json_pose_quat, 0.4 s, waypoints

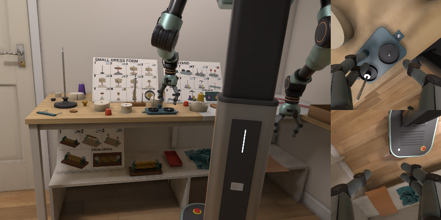R 111 -246 767, 0 0 -100, 0 100 0, 59, tips 0 -39 145, 12 38 146, -12 38 146. L 303 332 831, 1 1 -100, -47 -88 -2, 71, tips 0 43 146, 12 -47 146, -12 -42 147. Base. Camera -1035 200 1151, 96 10 -27, 12 -99 6
{"right": {"position": [0.111, -0.246, 0.767], "rotation": [0.001, 0.000, -1.000, 0.000], "gripper": 0.059, "thumb": [0.000, -0.039, 0.145], "index": [0.012, 0.038, 0.146], "middle": [-0.012, 0.038, 0.146]}, "left": {"position": [0.303, 0.332, 0.831], "rotation": [0.008, -0.970, 0.245, -0.003], "gripper": 0.071, "thumb": [0.000, 0.043, 0.146], "index": [0.012, -0.047, 0.146], "middle": [-0.012, -0.042, 0.147]}, "base": [0.000, 0.000, 0.000]}

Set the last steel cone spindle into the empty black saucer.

{"right": {"position": [0.112, -0.246, 0.767], "gripper": 0.060}, "left": {"position": [0.338, 0.391, 0.890], "rotation": [0.001, -0.927, 0.375, -0.001], "gripper": 0.049, "thumb": [0.000, 0.031, 0.146], "index": [0.012, -0.032, 0.147], "middle": [-0.012, -0.030, 0.147]}, "base": [0.000, -0.001, -0.001]}
